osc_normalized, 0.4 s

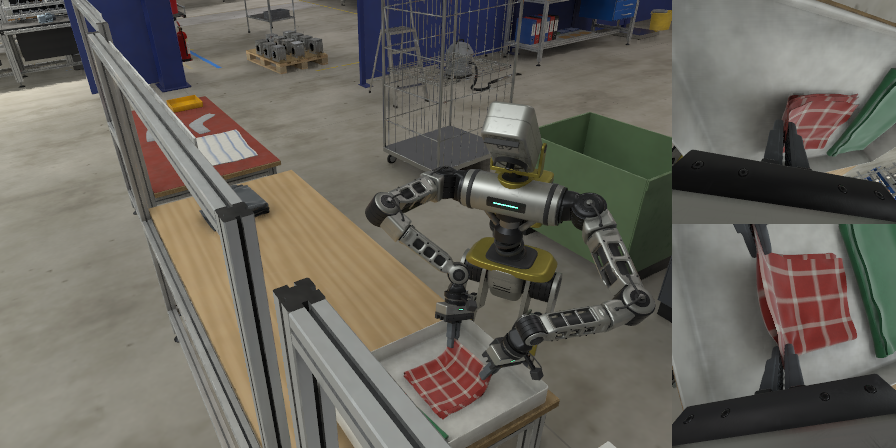R 421 -28 862, 43 14 -89, 82 -47 33, 4. L 492 97 864, 9 -44 -89, 82 -48 32, 5. Base. Camera 1544 361 1977, -71 -49 -51, -54 84 -6

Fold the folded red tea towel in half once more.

[-0.049, 0.028, -0.032, 0.000, 0.000, 0.000, 0.95, -0.044, 0.023, -0.034, -0.010, -0.002, 0.012, 0.93, 0.000, 0.000, 0.000]
